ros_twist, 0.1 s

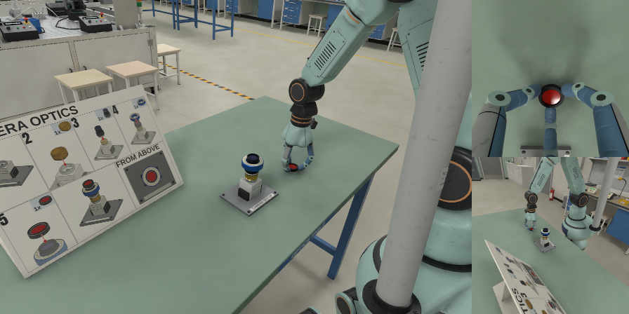R 367 56 17, 0 0 -100, -99 15 0, 34, tips 0 -24 147, 23 14 147, -21 13 147. Base. Camera -250 598 551, 74 -40 -54, -45 -89 5

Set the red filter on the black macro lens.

twist: {linear: {x: 0.000, y: 0.000, z: 0.006}, angular: {x: 0.00, y: 0.00, z: 0.04}}
gripper: {position: 0.017}
thumb: {thumb_x: 0.000, thumb_y: 0.023, thumb_z: -0.011}
index: {index_x: -0.031, index_y: -0.016, index_z: -0.020}
middle: {middle_x: 0.028, middle_y: -0.015, middle_z: -0.018}
cmd_vel: {linear: {x: 0.000, y: 0.000}, angular: {z: 0.00}}
